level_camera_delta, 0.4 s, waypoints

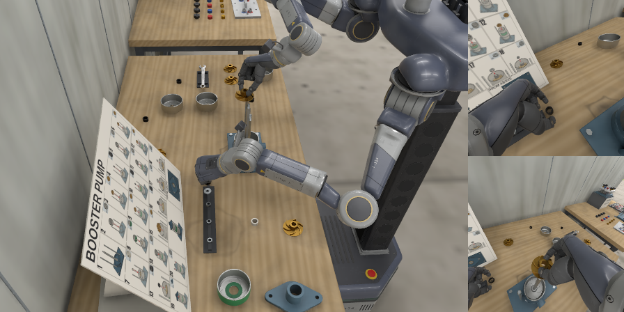R 54 702 999, -31 92 -25, -63 0 77, 7, tips 15 35 124, 15 68 125, 7 45 63, -10 43 56, -22 41 51. L -50 910 848, 5 92 39, 99 0 -11, 19, tips 15 -23 124, 16 -70 125, 6 -43 74, -10 -40 66, -21 -39 60. Base. Camera 959, 2 70 71, 100 -2 0

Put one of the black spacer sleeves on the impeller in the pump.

R511512493500509499493t501511496i502489497m500500501r500500500l501500501 L500500500500500500499t500500500i500500500m500500500r500500500l501500499 B500500500
